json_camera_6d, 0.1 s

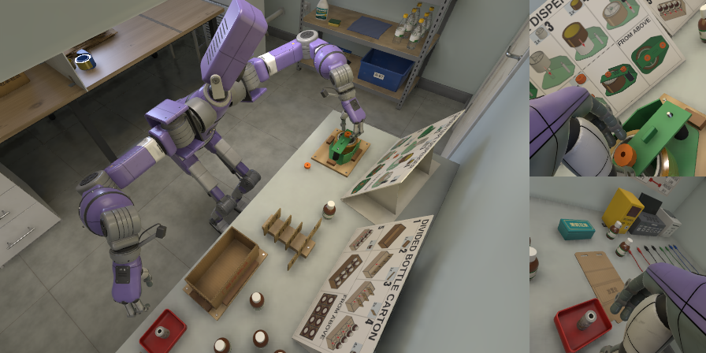R -305 304 730, 3 59 81, -3 81 -59, 40, tips 15 20 125, 23 74 125, 6 74 125, -10 40 66. L 338 -182 1148, 3 59 81, -61 -63 48, 33, tips 15 -23 124, 23 -70 126, 6 -71 125, -10 -40 66. Base. Camera 935, -3 -59 -81
{"right": {"position": [-0.305, 0.304, 0.730], "rotation": [0.999, 0.012, -0.042, -0.034, 0.807, -0.590], "gripper": 0.040, "thumb": [0.015, 0.020, 0.125], "index": [0.023, 0.074, 0.125], "middle": [0.006, 0.074, 0.125], "ring": [-0.010, 0.040, 0.066]}, "left": {"position": [0.338, -0.182, 1.148], "rotation": [-0.794, 0.505, -0.338, -0.607, -0.633, 0.481], "gripper": 0.033, "thumb": [0.015, -0.023, 0.124], "index": [0.023, -0.070, 0.126], "middle": [0.006, -0.071, 0.125], "ring": [-0.010, -0.040, 0.066]}, "base": [0.000, 0.000, 0.000]}

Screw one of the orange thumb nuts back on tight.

{"right": {"position": [-0.305, 0.304, 0.730], "rotation": [0.999, 0.011, -0.042, -0.034, 0.807, -0.590], "gripper": 0.040, "thumb": [0.015, 0.020, 0.125], "index": [0.023, 0.074, 0.125], "middle": [0.006, 0.073, 0.125], "ring": [-0.010, 0.040, 0.066]}, "left": {"position": [0.339, -0.181, 1.146], "rotation": [-0.430, 0.737, -0.522, -0.902, -0.333, 0.273], "gripper": 0.033, "thumb": [0.015, -0.023, 0.124], "index": [0.023, -0.071, 0.125], "middle": [0.006, -0.071, 0.125], "ring": [-0.010, -0.040, 0.066]}, "base": [0.000, 0.000, 0.000]}
